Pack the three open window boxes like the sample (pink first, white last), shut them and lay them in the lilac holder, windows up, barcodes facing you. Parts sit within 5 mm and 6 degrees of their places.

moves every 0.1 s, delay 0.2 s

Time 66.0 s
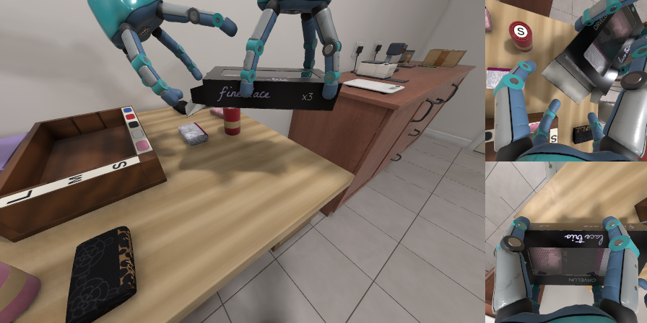C539 R514513313500600500432499573126t500428622i572500622m500572622r428500622e582445291 L477516316557582499582443495105t500596606i563500623m500478623r437500623e382464284

Rt499515504i482496505m497480505r519496505 L512507499499500487500
Rt499515504i482497505m497480505r518497505 L513499498499500490500
Rt499515504i482497505m497480505r518497505 L510491498500500493500
Rt499515504i482497505m497480505r518497505 L505485499500500495500
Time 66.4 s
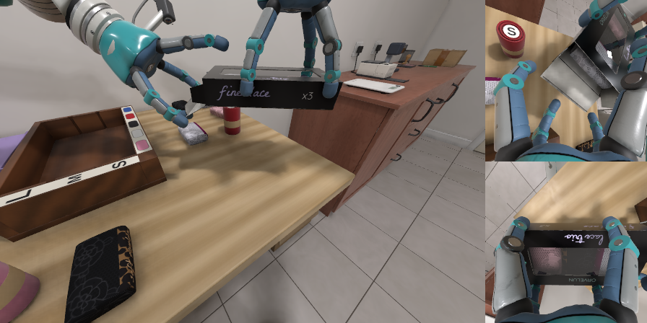C539 R514513313500600500432499573126t500428622i572500622m500572622r428500622e582445291 L479522316574567498567426496105t500596606i563500623m500478623r437500623e378475280

Rt499516504i482497505m497480505r518497505 L501483499500500496500
Rt499516504i482497505m497480505r518497505 L500484498500500497500
Rt499515504i482497505m497480505r519497505 L500488498
Rt499515504i482497505m497480505r519497505
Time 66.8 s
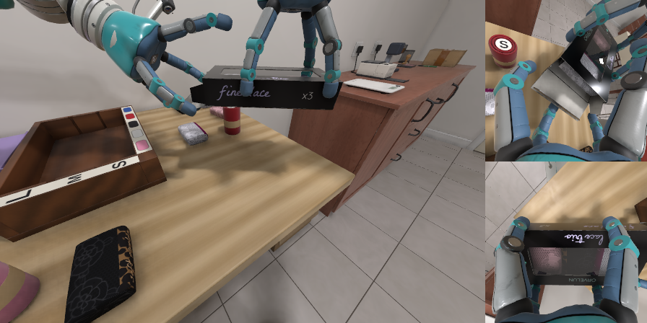C539 R514513313499600500432499573126t500428622i572500622m500572622r428500622e582445291 L482517316580560498560420496105t500596606i563500623m500478623r437500623e378477280

Rt499515504i482497505m497480505r518497505
Rt499516504i482497505m497480505r518497505
Rt499516504i482497505m497480505r518497505 Li498500500
Rt499515504i482497505m497480505r518497505 Lt500493507i487500502r513500502
Rt499515504i482497505m497480505r519497505 Lt500485513i487500502
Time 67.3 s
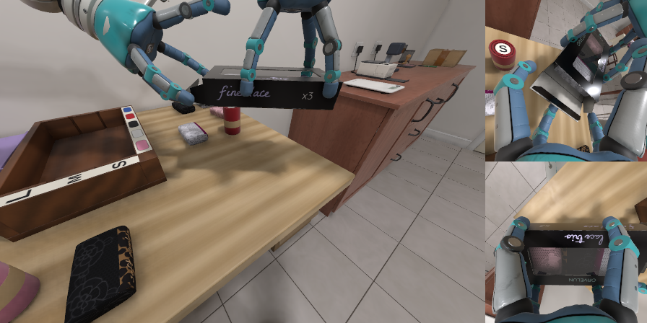C539 R514513313500600500432499573126t500428622i572500622m500572622r428500622e582445291 L482515316580559498559420496105t500596606i563500623m500478623r437500623e377476280

Rt499515504i482497505m497480505r518497505 Lt500483513i487500502r513500502
Rt499516504i482497505m497480505r518497505 L500498499i488500500r513500500
Rt499516504i482497505m497480505r518497505 Lt500491504i490500500r511500500
Rt499515504i482497505m497480505r518497505 Lt500491503i493500499r509500499
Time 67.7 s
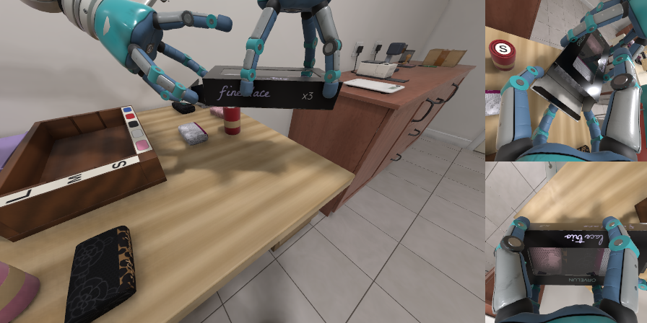C539 R514513313500600500432499573126t500428622i572500622m500572622r428500622e582445291 L482515316580559498559420496091t500582619i550500625m500478623r449500625e377476280

Rt499515504i482497505m497480505r518497505 Lt500490503i494500499r507500499
Rt499515504i482497505m497480505r518497505 Lt500489502
Rt499516504i482497505m497480505r518497505 Lt500488501i496500499r503500499
Rt499516504i482497505m497480505r518497505 Lt500491500i498500499
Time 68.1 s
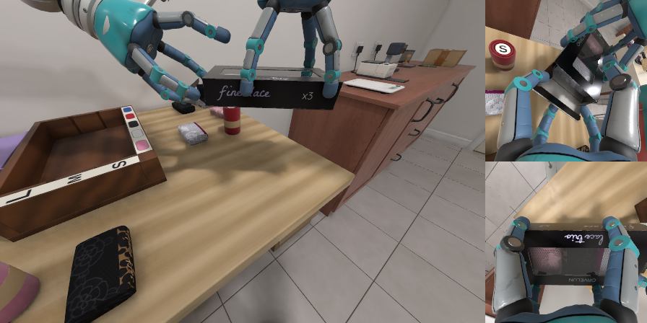C539 R514513313500600500432499573126t500428622i572500622m500572622r428500622e582445291 L482515316580559498559420496079t500571623i541500624m500478623r460500624e377476280

Rt499516504i482497505m497480505r518497505
Rt499515504i482497505m497480505r518497505 Lt500498500
Rt499515504i482497505m497479505r519497505
Rt499515504i482497505m497479505r518497505 L501498499
Rt499516504i482497505m497480505r518497505 L503497499500500502500
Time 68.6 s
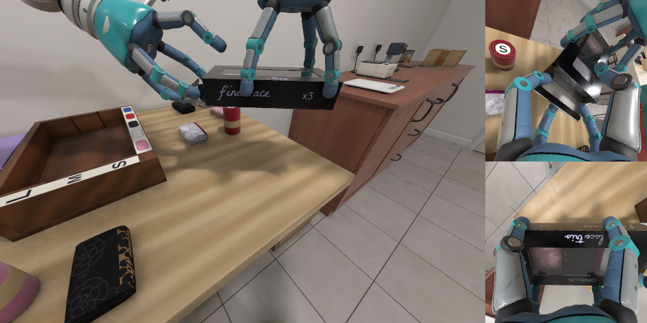C539 R514513313499600500432499573126t500428622i572500622m500572622r428500622e582445291 L482515316580559498559420496069t500560623i538500623m500478623r462500623e377476280

Rt499516504i482497505m497480505r518497505 L505497499501500504500
Rt499516504i482497505m497480505r518497505 L505497499501501504500
Rt499515504i482497505m497480505r518497505 L504497498500501504500
Rt499515504i482497505m497479505r519497505 L504497499500500504500
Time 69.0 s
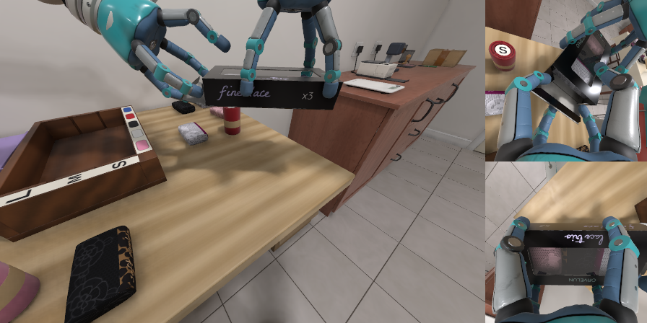C539 R514513313500600500432499573126t500428622i572500622m500572622r428500622e582445291 L483514316578562498562422495068t500560623i538500623m500478623r462500623e379474281

Rt499516504i482497505m497480505r518497505 L503496499501500507500
Rt499516504i482497505m497480505r518497505 L502496499501500510500
Rt499516504i482497505m497480505r518497505 L502495498501500512500
Rt499516504i482497505m497480505r519497505 L503495498500500514500
